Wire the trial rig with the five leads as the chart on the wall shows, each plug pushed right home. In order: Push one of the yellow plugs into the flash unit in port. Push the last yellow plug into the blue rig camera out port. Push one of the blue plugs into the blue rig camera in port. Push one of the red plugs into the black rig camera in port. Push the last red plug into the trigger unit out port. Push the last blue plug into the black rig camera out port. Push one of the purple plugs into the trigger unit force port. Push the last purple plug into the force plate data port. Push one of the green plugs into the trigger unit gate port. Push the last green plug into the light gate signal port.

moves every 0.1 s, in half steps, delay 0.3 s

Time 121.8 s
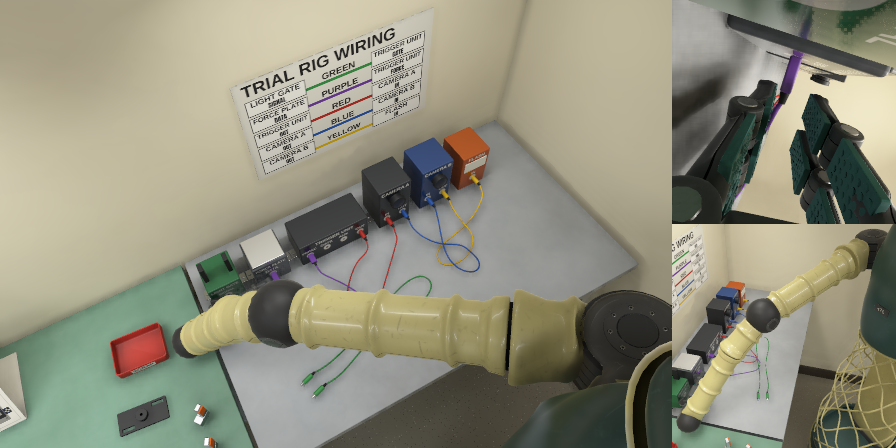C556 R435802398576516563511401513032e460694338

R524482466473480501500
R524490466472480500500
R523494464472478500500e504424492
R524498463472478500500e505432493
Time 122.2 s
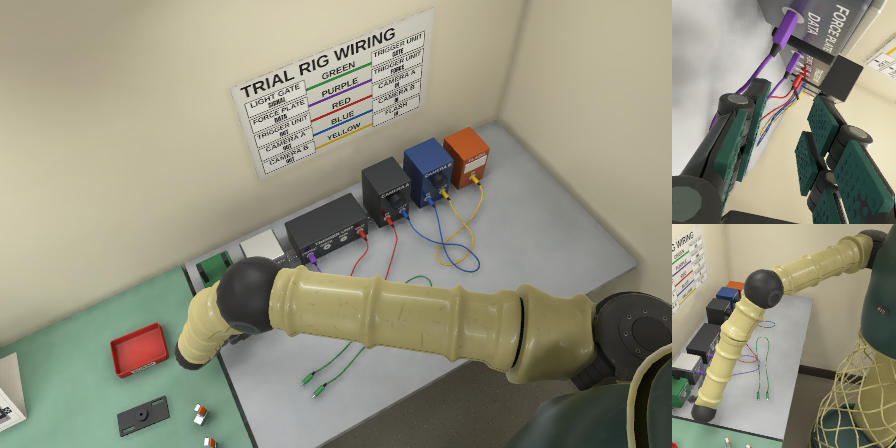C556 R439796391565529570509406532032e458674335

R524498463473478501500e508434501
R524500466473478501500e509442505
R525502464472478500500e511446507
R524502463472478500500e513446510
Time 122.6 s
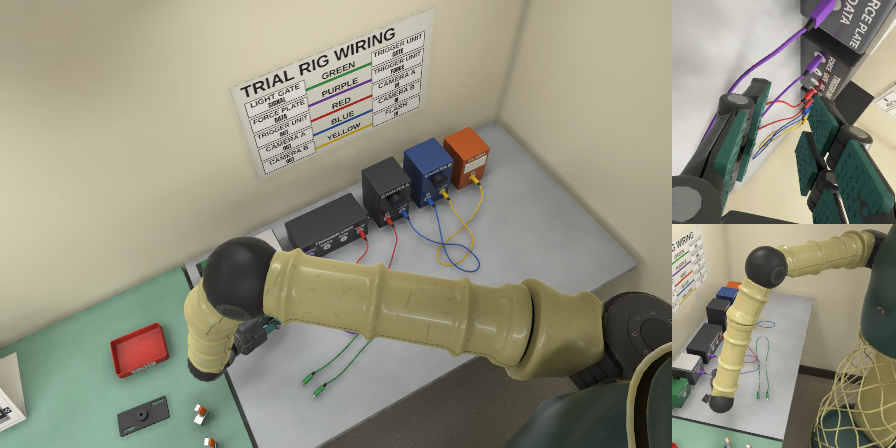C556 R445794382551546572500416554032e459654334

R524500463473480501500e514448514
R525500464473480501500e515452516
R525500464472478500500e517454518
R524500463472478500500e516458520
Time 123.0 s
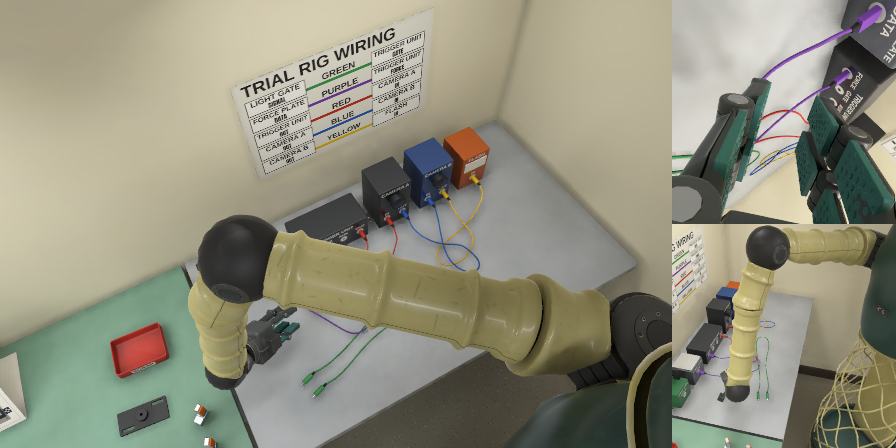C556 R449795375540560570491427568032e461645335

R524500463472478500500e516460520
R526502462472478500500e517462522
R524502463473478501500e518466526
R524500463473478501500e519470531
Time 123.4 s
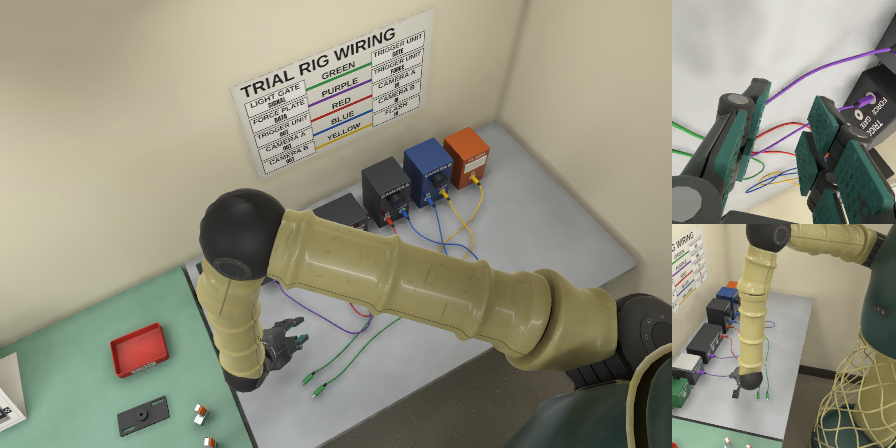C556 R455795366527575560477444580032e465633339

R524500463472478500500e519472531
R526500462472478500500
R525500464473478501500
R525502464473478501500
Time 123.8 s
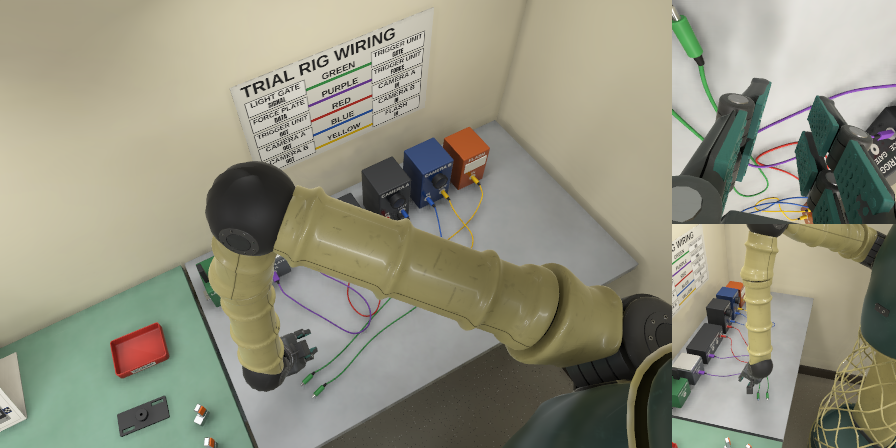C556 R461795357517587547462462584032e469626344

R525504464472478500500
R522508467472478500500
R519512469473478501500
R517520476474478500500
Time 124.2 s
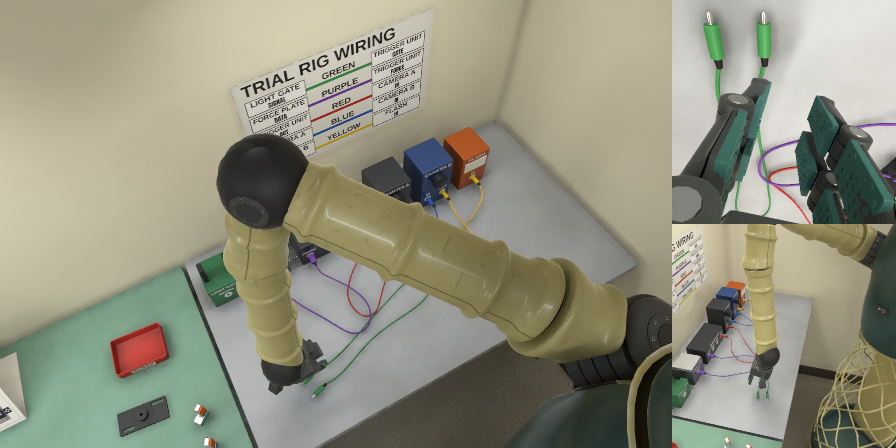C556 R466795350510594533449477583032e472623349

R515524483477482500500
R508526491483486501500
R505524496487490500500
R502512499
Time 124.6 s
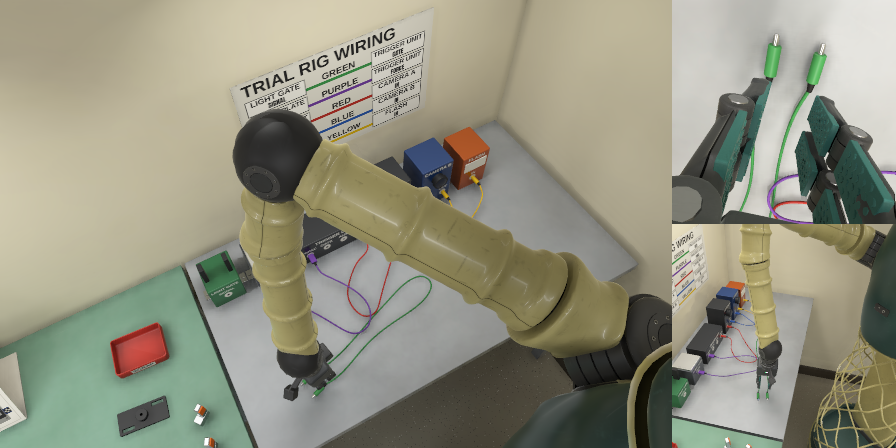C556 R471799343506599512434494575032e476625361

R500502500
hold
hold
R502520499500506500487
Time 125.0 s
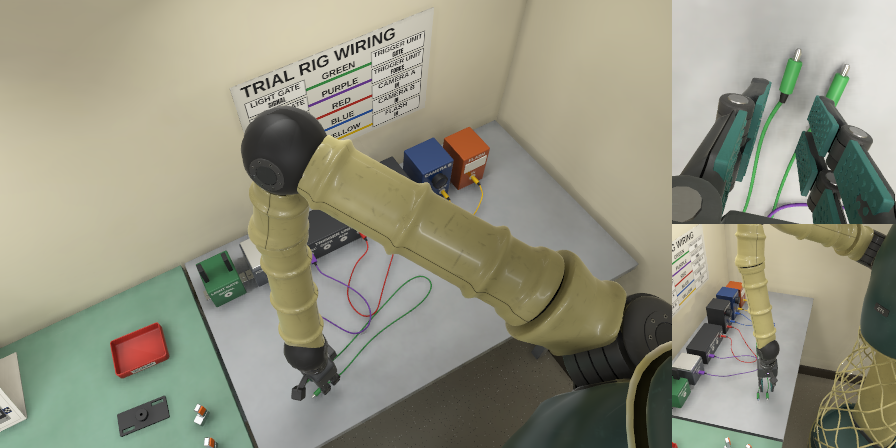C556 R471803342505600505430500571032e476628364

R503538495500510500500
R505538496500508500500
R503528500e502534524
R502520499
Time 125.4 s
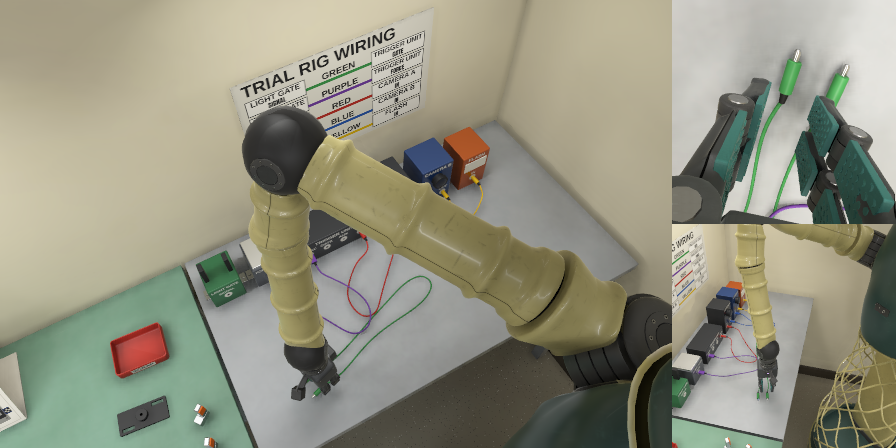C556 R472806342505600505432500573023e475633366

R502512499
hold
hold
R500504500
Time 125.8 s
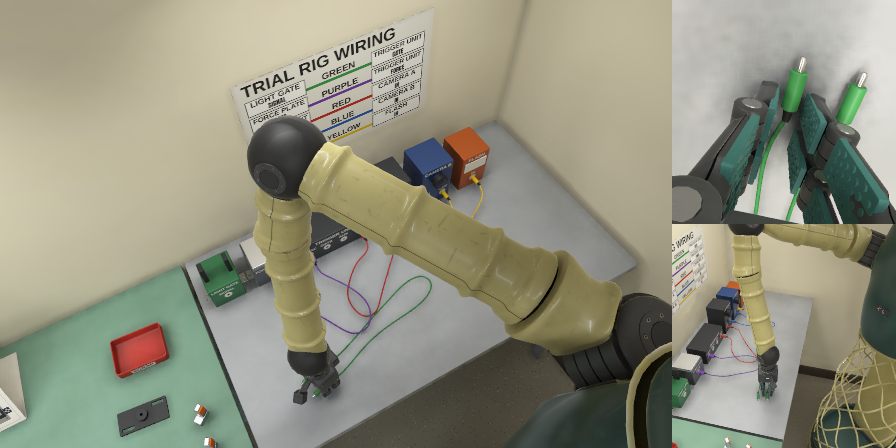C556 R472811342505600505434500575019e475638369

R500502500500500500490
R500500500500500500490
R500500500502500499484
hold
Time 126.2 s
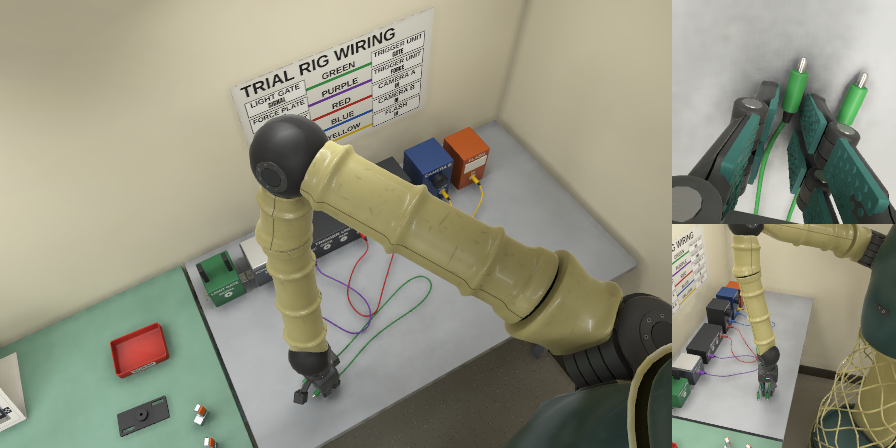C556 R472811342505600504434500575019e476638370

R500496500500502500500
R501470504500504500500
R503444510500508500500e517440492
R506436523500520500500e527434502
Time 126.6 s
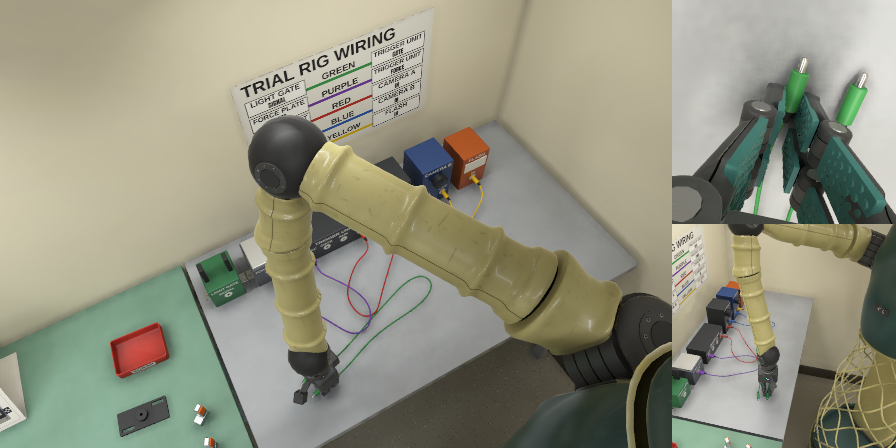C556 R472811342505600505434500575011e476638370

R509442537500532500500e535440518
R510460548499538498500e535458528
R511480552499538498500e534478537
R510490554500538500500e535492544
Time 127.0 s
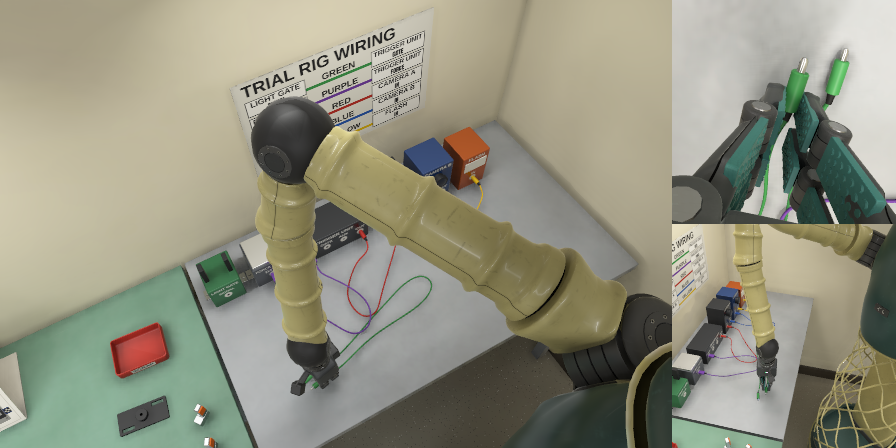C556 R473800346505600504443499582011e482624371

R512496554502538499500
R512498554502538499500
R511500555500536500500
R509500557500536500500
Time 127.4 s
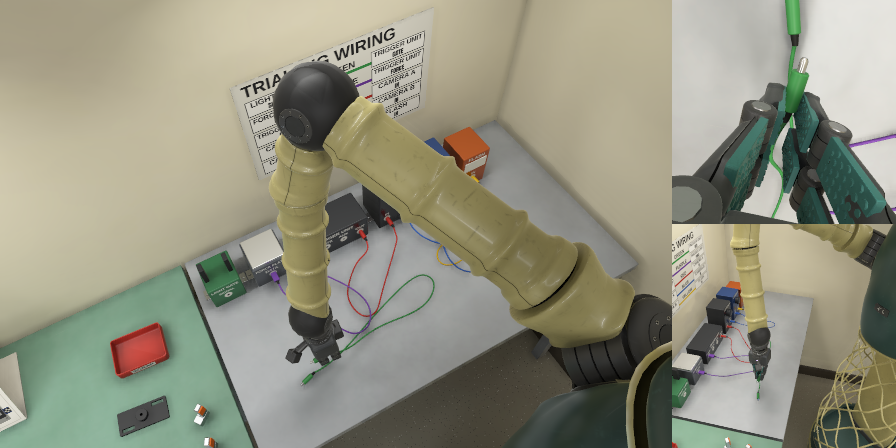C556 R475795358506600502470500595011e490621381

R511498555500538500500
R511498555500538500500e538502541
R511500555502536499500e536504538
R510500554502536499500
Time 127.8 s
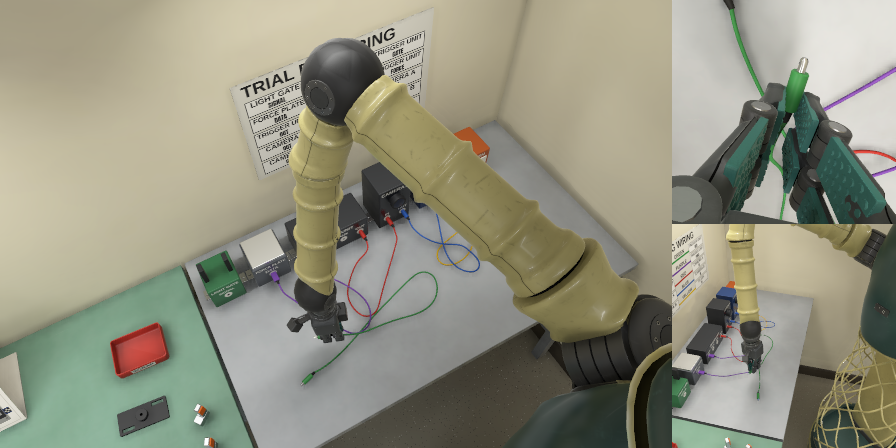C556 R478795370507600500498500600011e499622393

R511500552500536500500
R511500555501538502500
R511500555501538502500e538506531
R510498554502536499500e542506533
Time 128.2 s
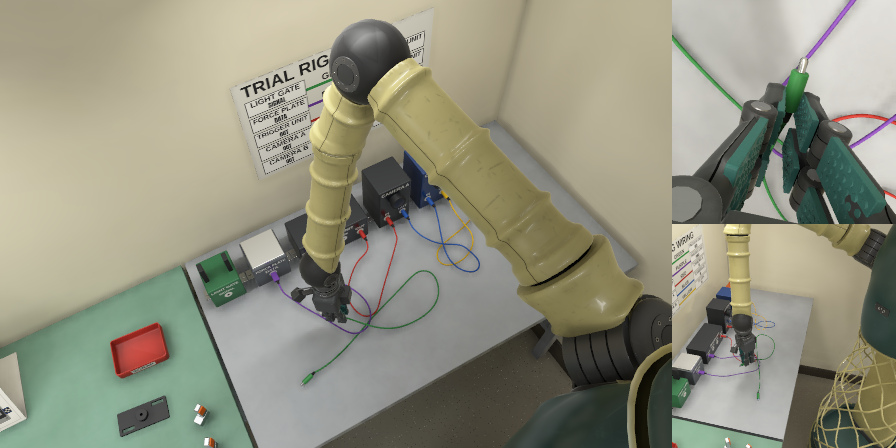C556 R480795381507600498523500597011e506623400

R510498554502536499500e541508532
R511500555500538500500e543506532
R509502557500538500500e539510530
R505506557500536500500e534514527
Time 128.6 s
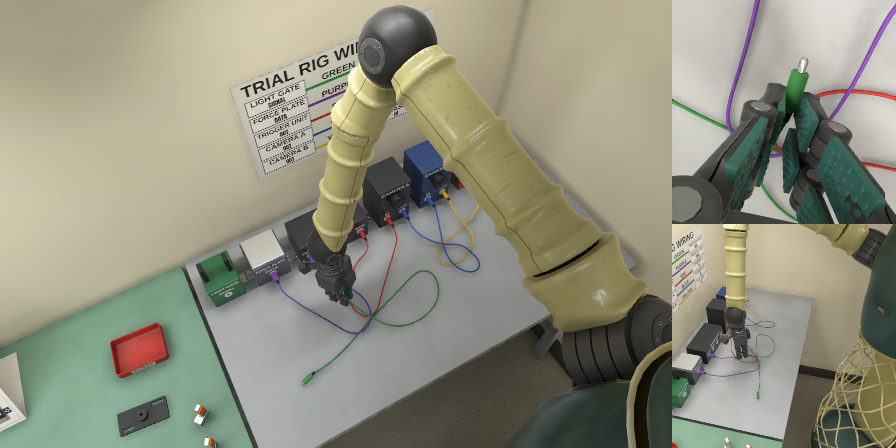C556 R482795393506600497550500587011e516624408

R499510557501536502500e530518525
R494516553501534502500e523526523
R490520552502532499500e515530519
R487520541502524499500e510528515
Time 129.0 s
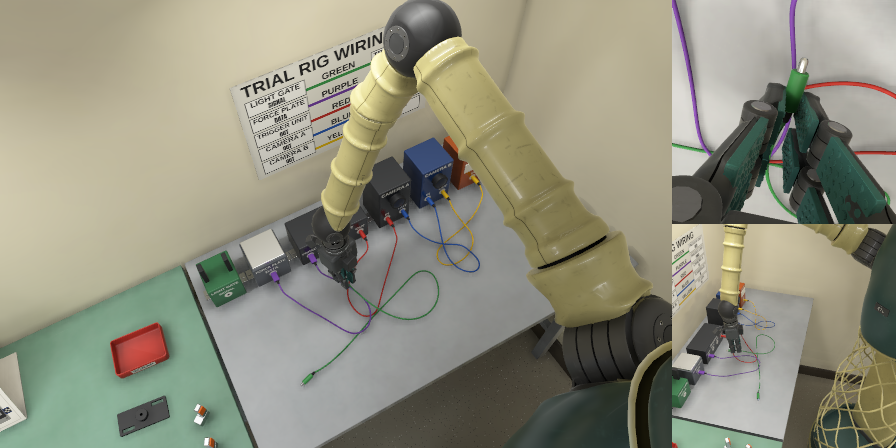C556 R484796408505600494575500566011e528628417

R487516528501516502500e502522509
R493508513e497510502
Re497502500
hold
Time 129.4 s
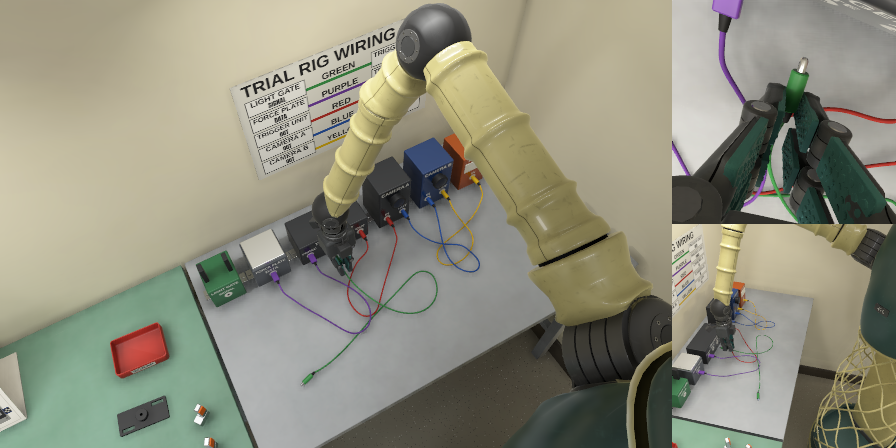C556 R482801418504600494587500549011e530635421

hold
hold
hold
R499498498
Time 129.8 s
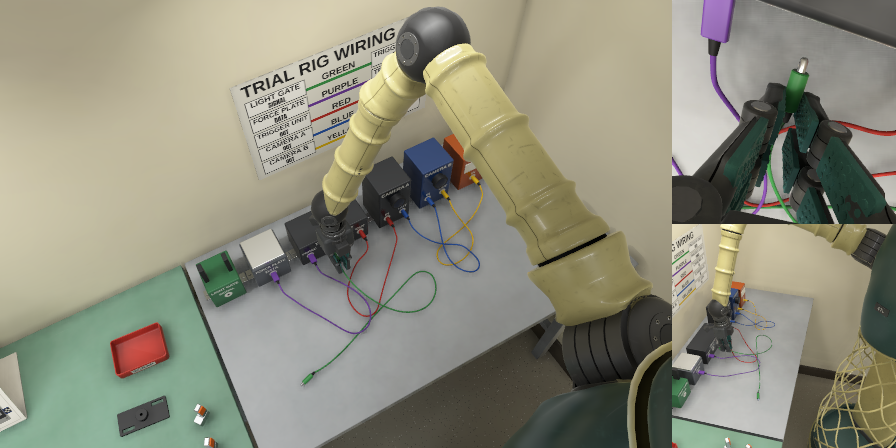C556 R481801419503600494588500547011e530635421

R498498497
hold
hold
hold
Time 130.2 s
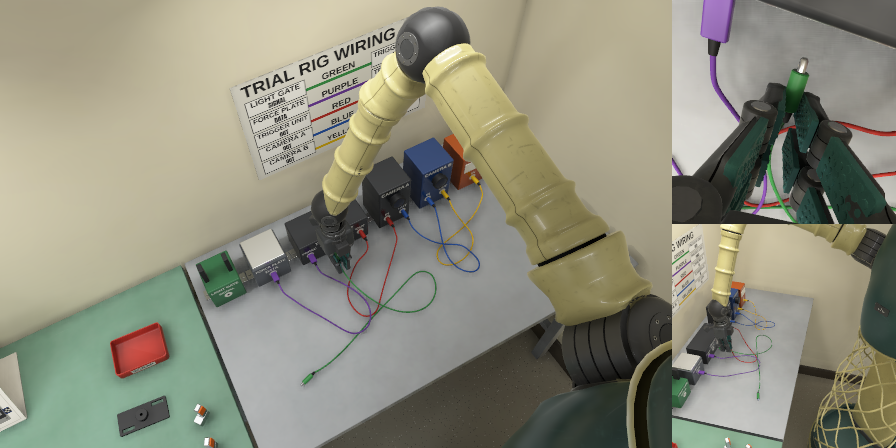C556 R481801419503600494588500547011e530635421

R492502509499502498500
R482504517
R485506517
R492506512
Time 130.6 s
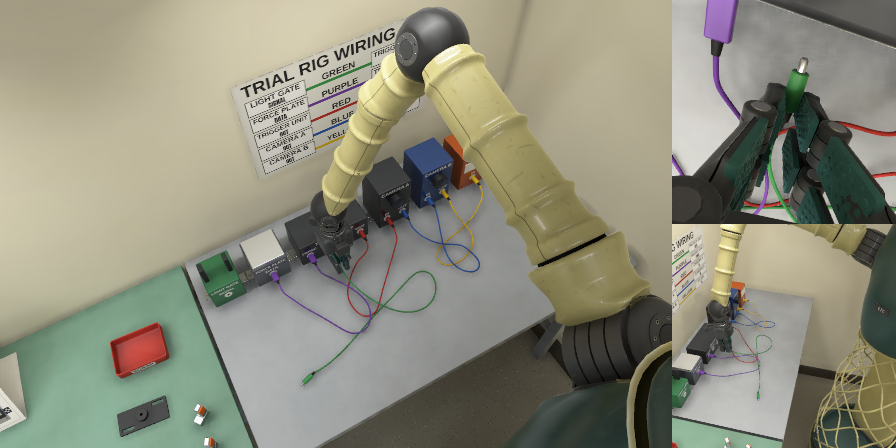C556 R481801420503600494588500547011e530636421

R495504507
R495502504
hold
R497502502
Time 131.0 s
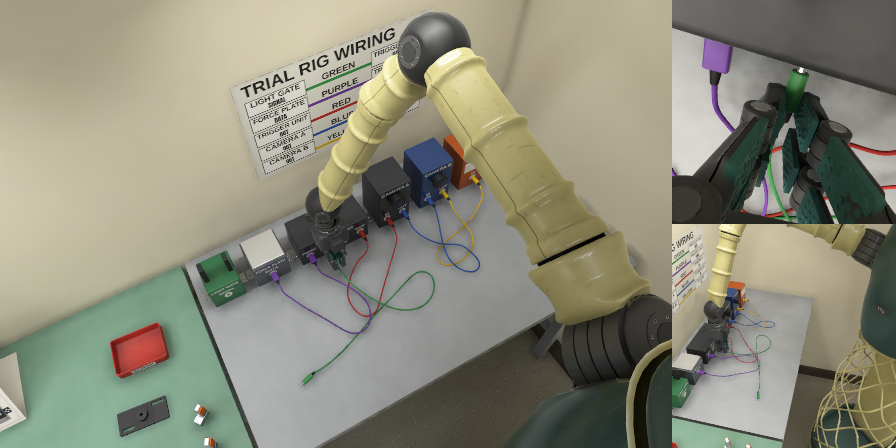C556 R478803423504600493589500546011e531639423

R495500507e501504502
R495498509e502508503
R495500509e501504502
R495502507500500500500e500502500
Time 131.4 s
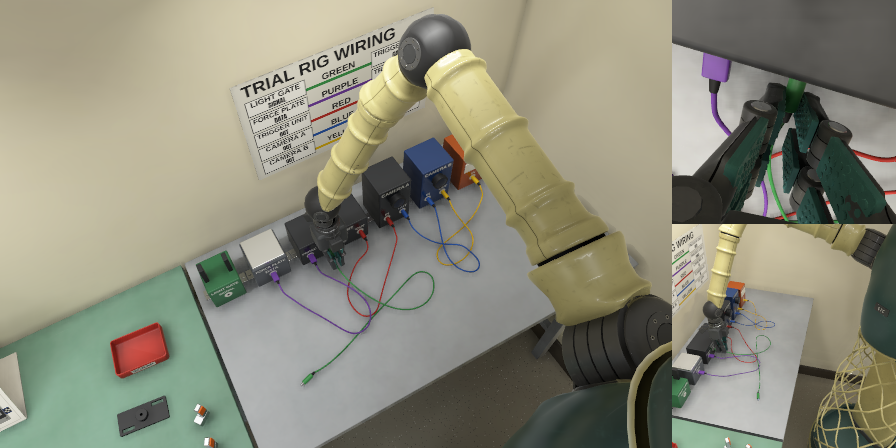C556 R477803424504600493589500546011e531639423

Re500502500
R498500504
hold
R496500508497500500500
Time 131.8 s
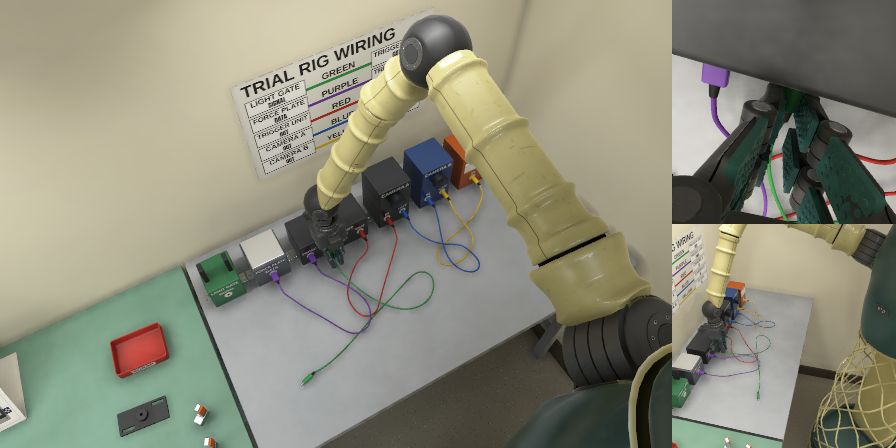C556 R477803424504600493589500546011e532640423

R494498512496500498500
R491498515496500498500
R490498516497500500500
hold
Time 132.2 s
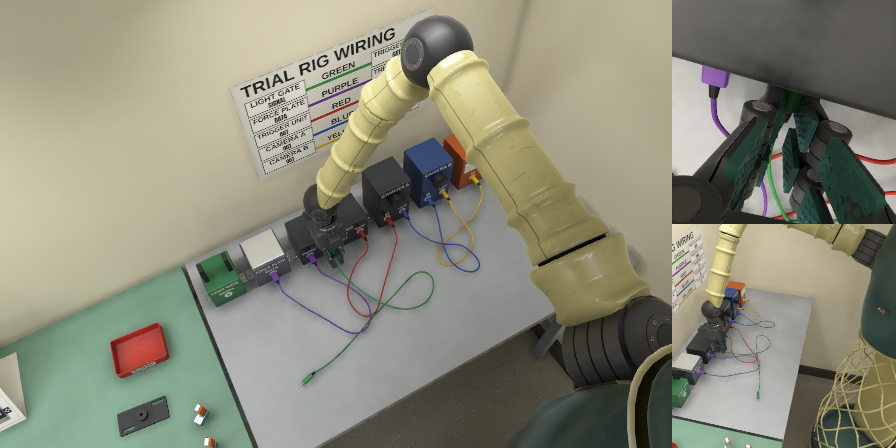C556 R477803425505599491589500546011e534642425

hold
R497500502
R500500497
R502500496
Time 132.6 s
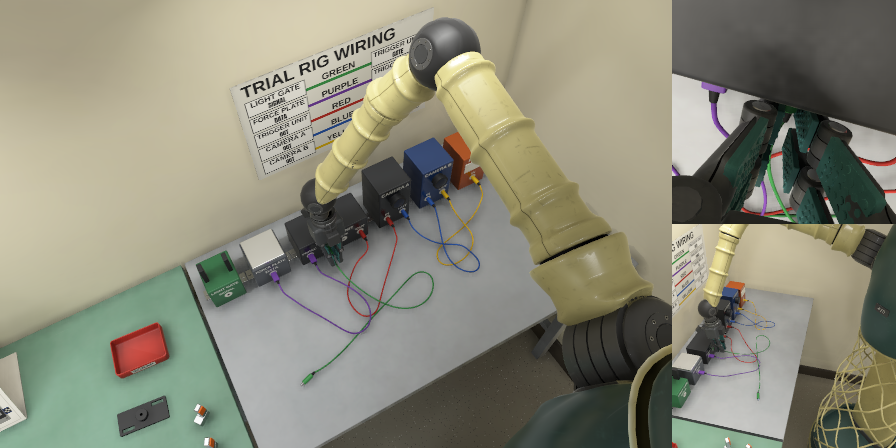C556 R476803426506599488589500546011e536643426

hold
hold
R500500497499500498514
R500500497499500498509
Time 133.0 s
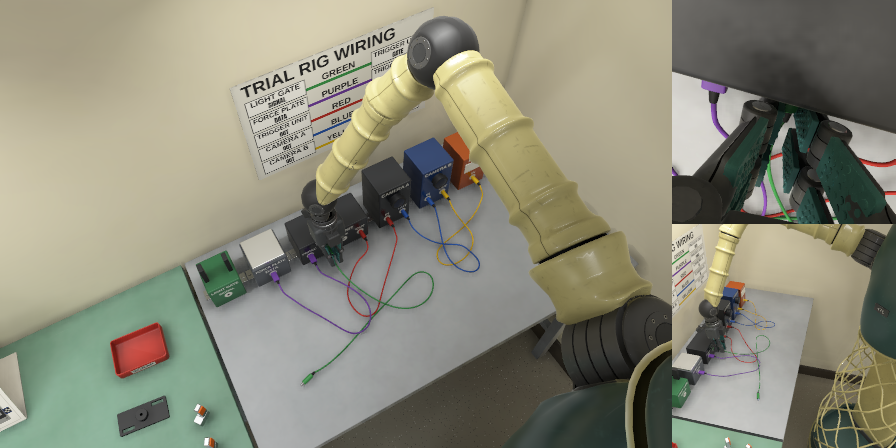C556 R476803426505599489589500546011e535642425

hold
R500498497
R503488488500498500512e495484494
R506470472500492500500e497466490
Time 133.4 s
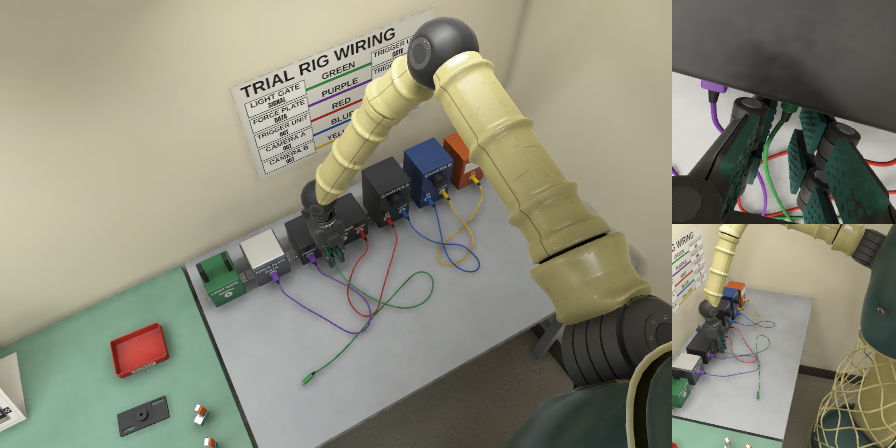C556 R476803426506599489589500546020e535643425

R506464457501484502500e494460487
R504472443501474502500e486466483
R498484440500466500500e478478482
R494492444500464500500e472486481
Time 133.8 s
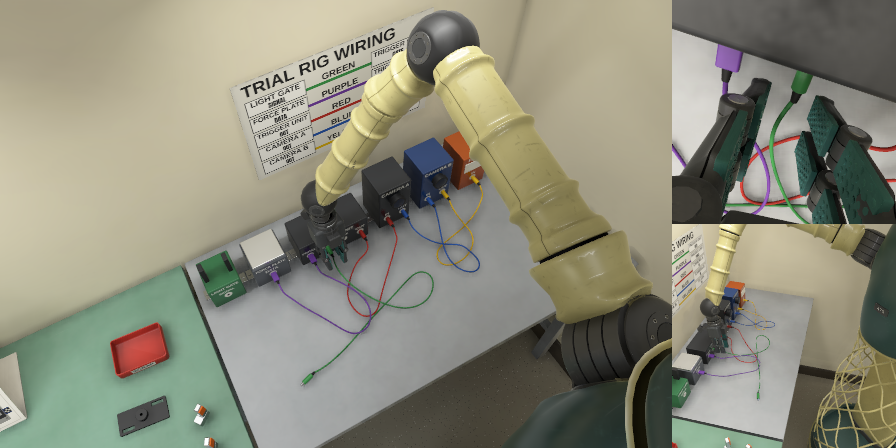C556 R477799422506599489587500550032e535639424

R490496446500464500500e471490482
R490496446500464500500e469492481
R490498446498464501500e469494481
R489498448498466501500
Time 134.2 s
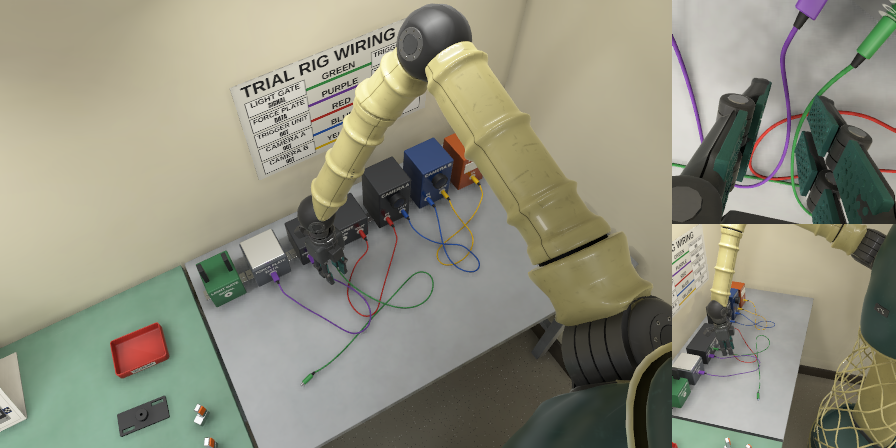C556 R476796408508599492569501573032e529633419

R489498448500466500500
R487500449501464502500
R489500448500464503500
R489498448498464501500e463496473
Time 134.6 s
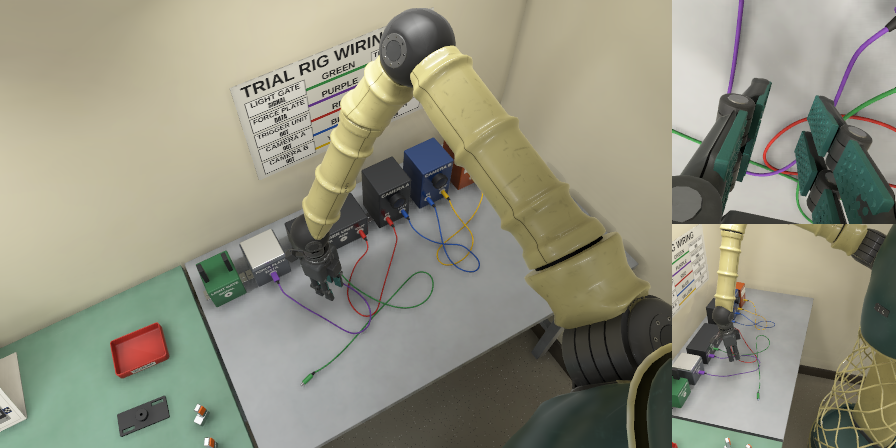C556 R474795396509599494546501589032e521631414

R490498449500464500500e462494472
R490500446500466500500e465494472
R489500448500466500500e465496472
R490498449500464503500e465496469
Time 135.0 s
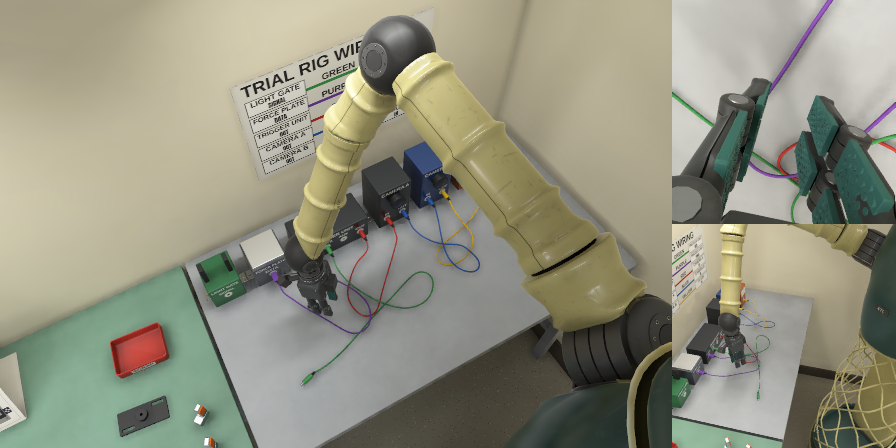C556 R471795384509600497520501598032e513630408

R490498449500464503500e467492468
R490500449500466500500e465500469
R489500448500466500500e467496468
R487498449500464503500e467496465
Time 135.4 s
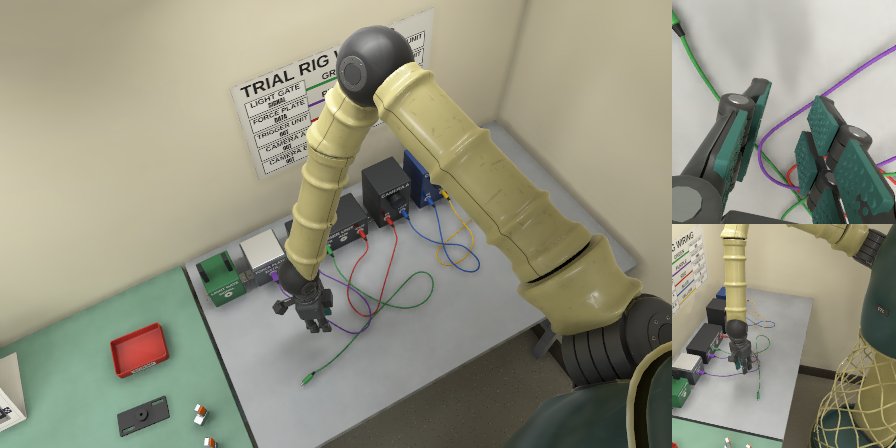C556 R469795373509600500492501600032e505629401

R487498449500464503500e467496465
R490500449500466500500e467498465
R491504451500464500500
R491508453498464501500
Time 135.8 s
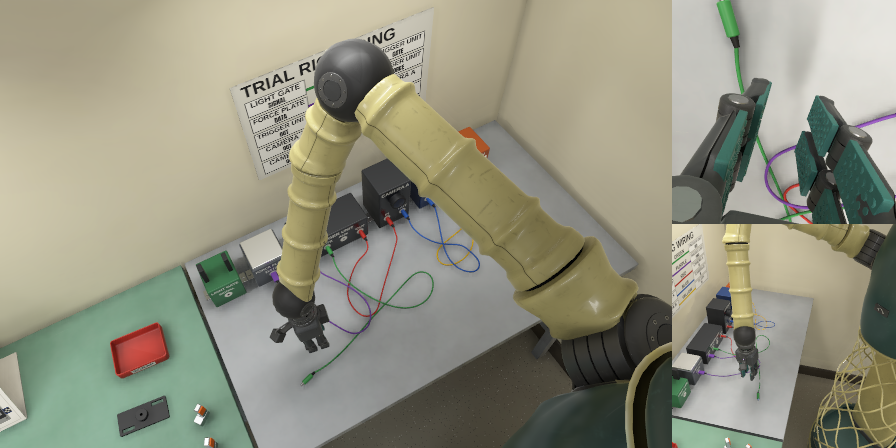C556 R466795362507600502466501594032e497628394

R492514461498466501500
R493522469501468502500
R495524478501474502500
R498526488498482501500
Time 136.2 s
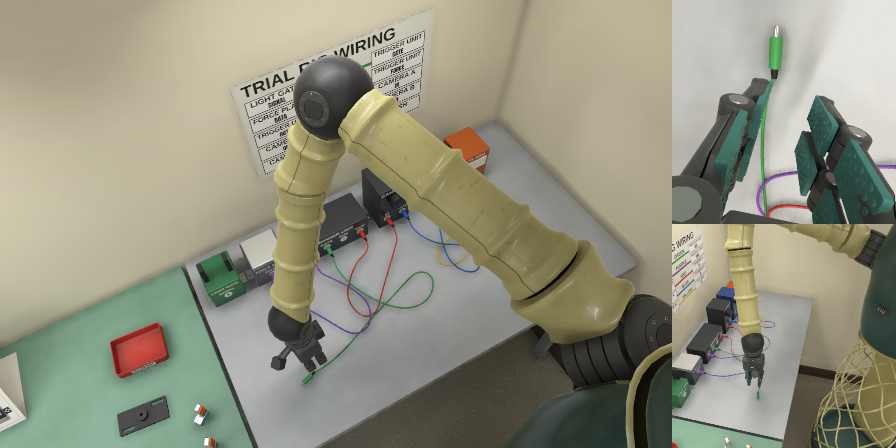C556 R464797352506600504441501581032e490629387

R500520497498490501500
hold
hold
hold
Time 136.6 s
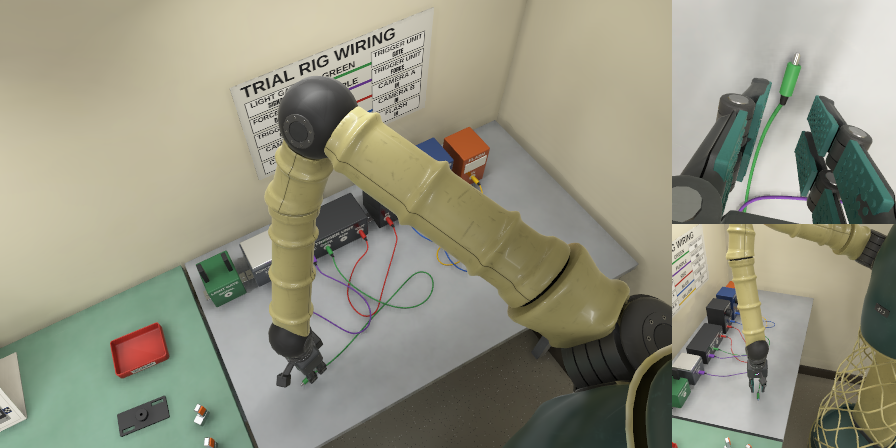C556 R464803349505600505430500571032e486634383

hold
R504520499500506500487
R507538499500510500500
R504538499500508500500
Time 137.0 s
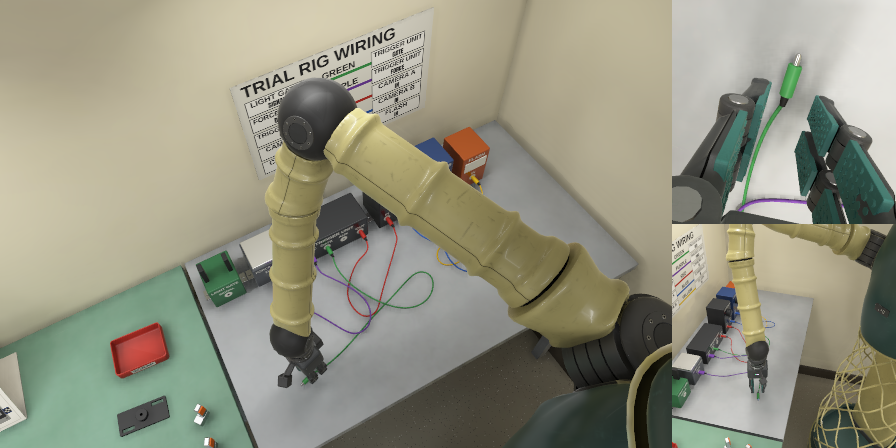C556 R464803349505600505430500571032e486634383

R500528500
R502520499
R502512499
hold
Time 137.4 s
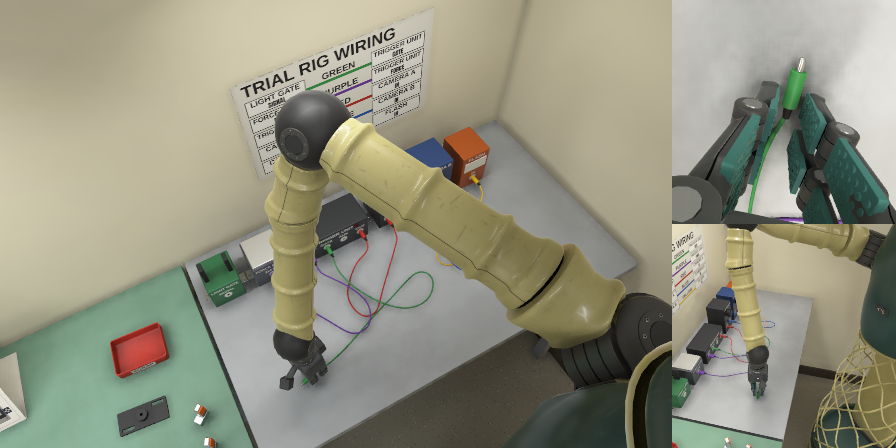C556 R465811349505600504434500575019e483641383

hold
R501504502
R501500502502500499491
R501500502502500499491
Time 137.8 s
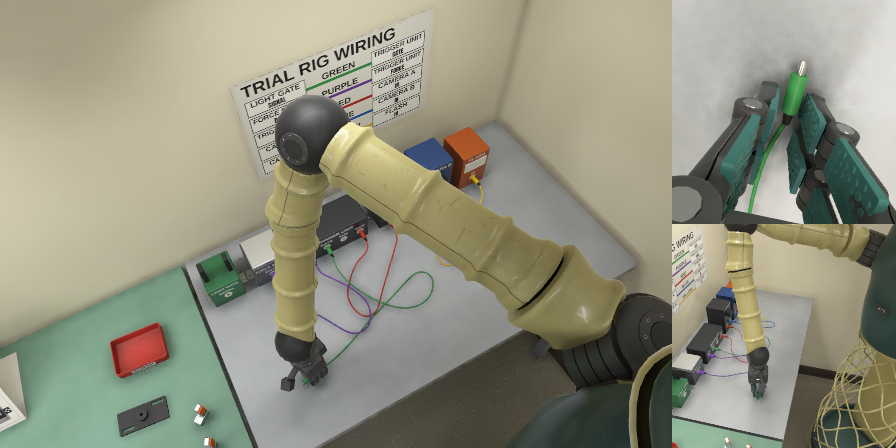C556 R465811349505600504434500575019e483641383

R502500499502500499487
hold
R500494500
R497470502500504500500
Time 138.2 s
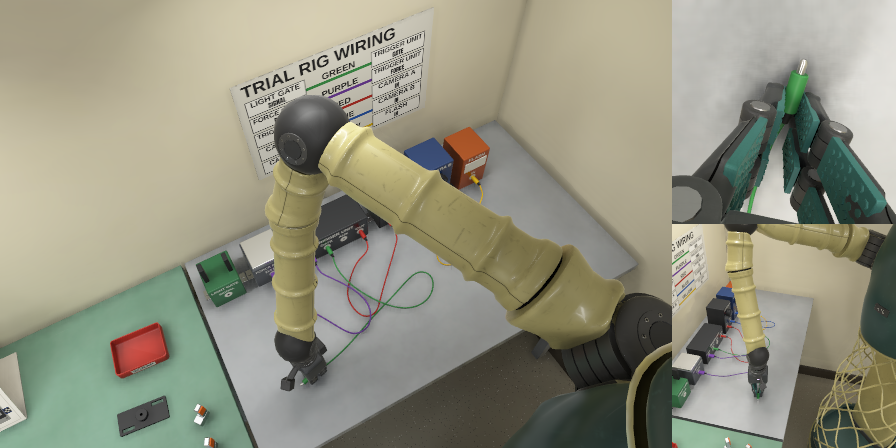C556 R465811349505600505434500575011e483641383

R494446505500510500500
R485440510500522500500
R476448514500532500500
R468462518499536498500
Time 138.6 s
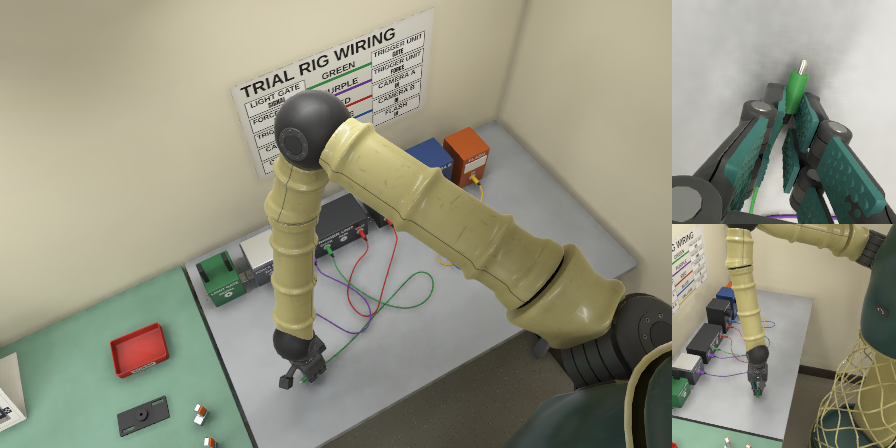C556 R464805350505600505436500577011e485636383

R465476520499538498500
R465486520500538500500
R465492520501538502500
R463496522501538502500e505508509
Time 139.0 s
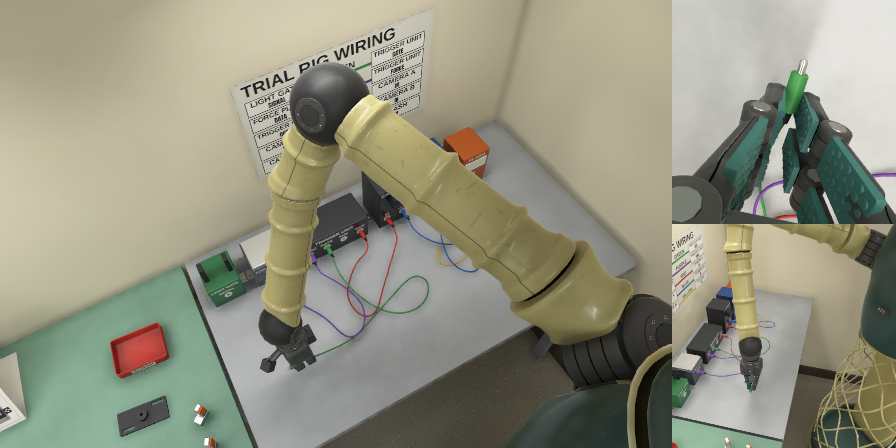C556 R458796353507600503459500591011e491631389

R462500523500536500500e502510509
R462500523500536500500
R463500522500536500500
R463500522501536502500
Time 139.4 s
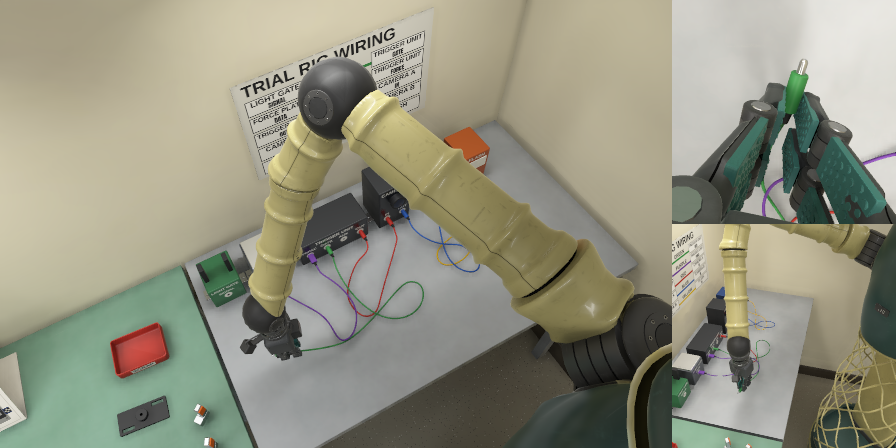C556 R450795358507600501487500599011e493632391

R462500523501538502500
R463500522500538500500e500510503
R463500522500536500500e497510500
R462498523501536502500e494512499
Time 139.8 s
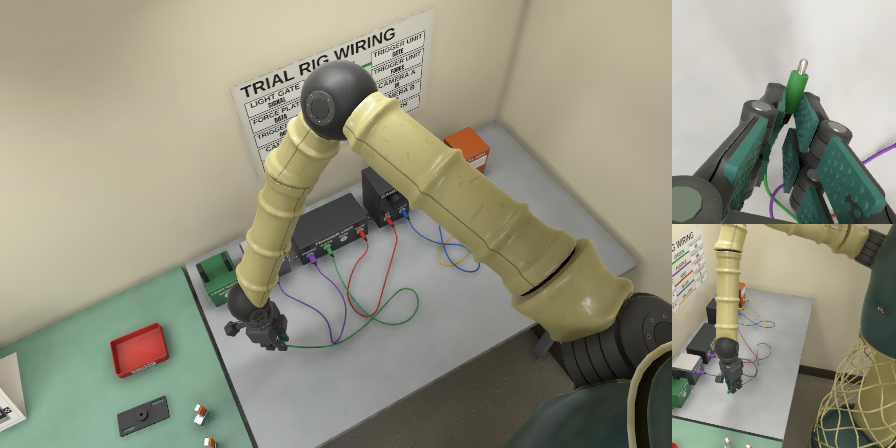C556 R441795364507600499516500599011e493636393

R462498523501538502500e496510501
R463500522500538503500e494512499
R463500522498536501500e494514499
R462500523500536500500
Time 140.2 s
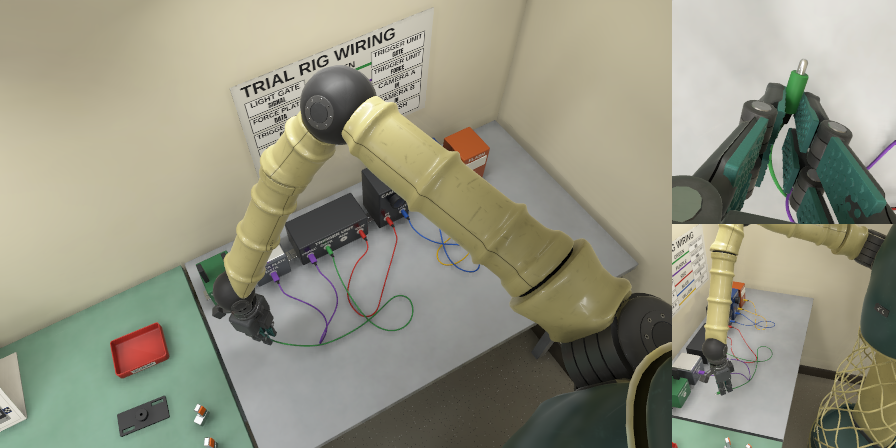C556 R433795369506600497544500590011e493638394

R463502524500538500500
R466508527501538502500
R467512532501536502500
R469518535500534500500
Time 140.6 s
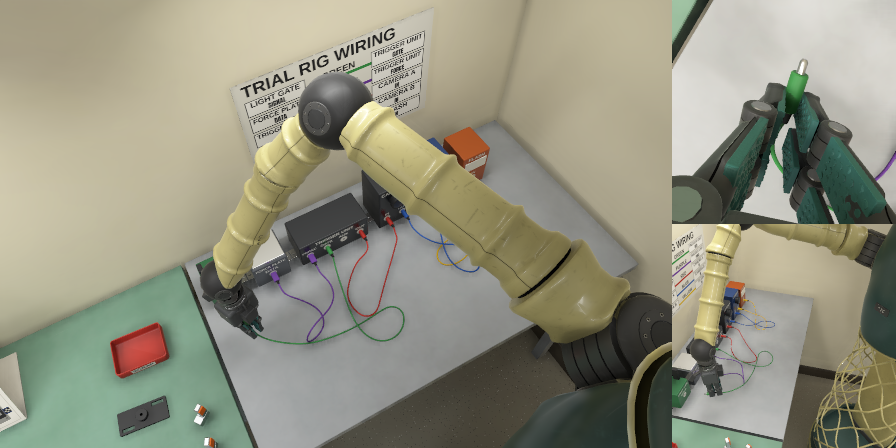C556 R425796374505600495568500574011e491642394

R473520537500532500500e492528499
R481518531501524502500
R486512521501516502500
R495506509
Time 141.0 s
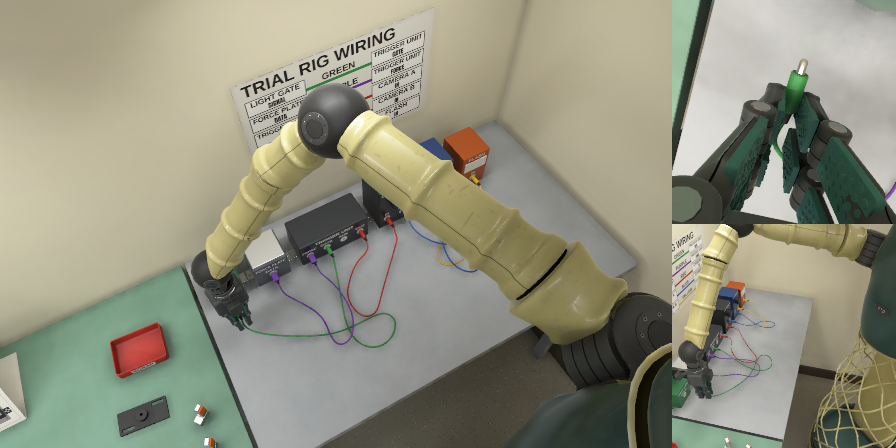C556 R418799381504600494583500556011e491646394

hold
hold
R490502510499500498500
R482504519496502498500
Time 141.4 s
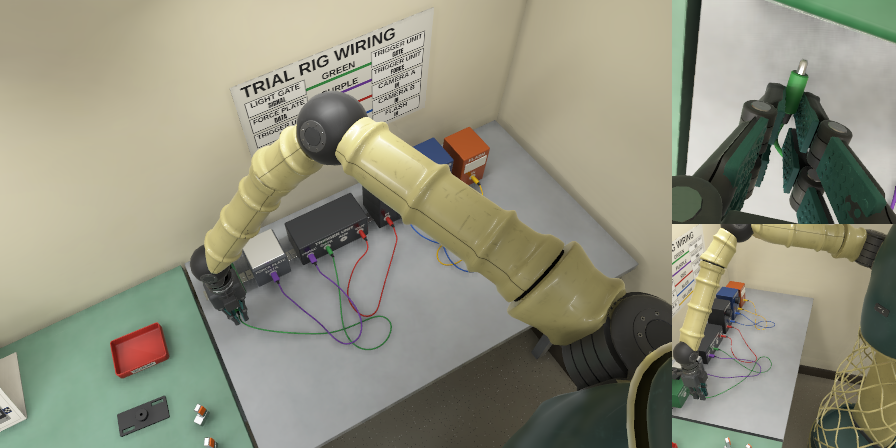C556 R416801385503600494588500547011e490650394

R485504520
R490504513
R493504508
R495502504
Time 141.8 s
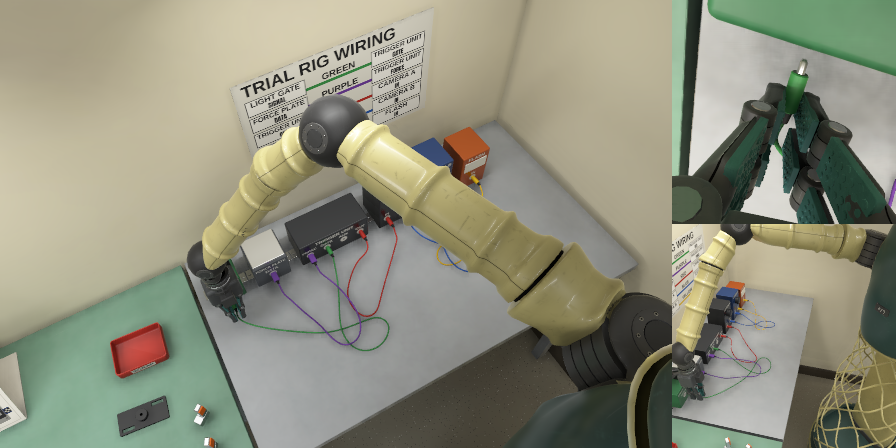C556 R413802388504600492589500546011e490654396

R497500502
R497502505
R495500507
R496498508
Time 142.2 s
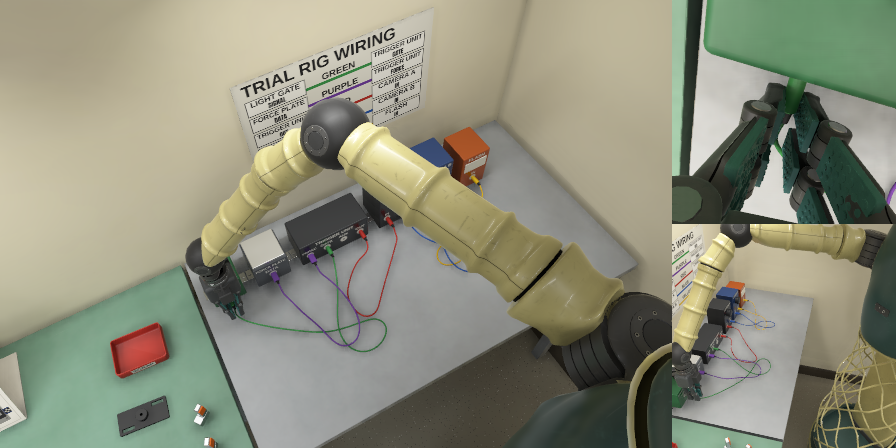C556 R412803389504600492589500546011e490656396

R496500508
hold
hold
R495500507500500500500
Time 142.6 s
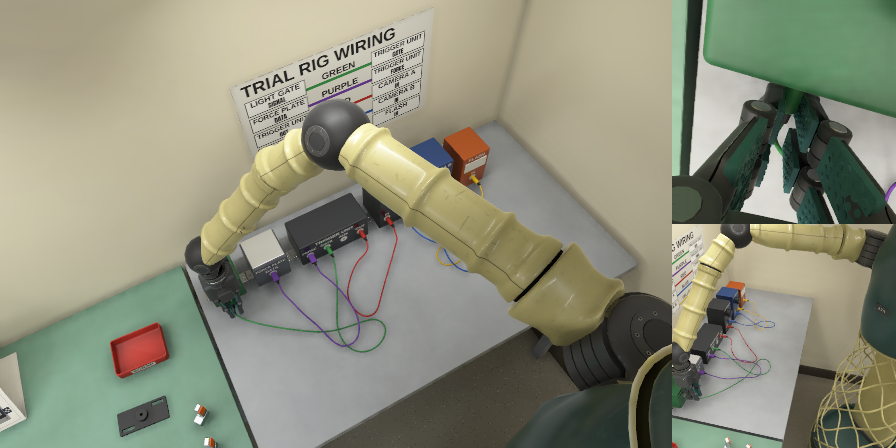C556 R412803390504600492589500546011e491657397

R492500512499500498500
R491500515
R492500516
R494500512
hold
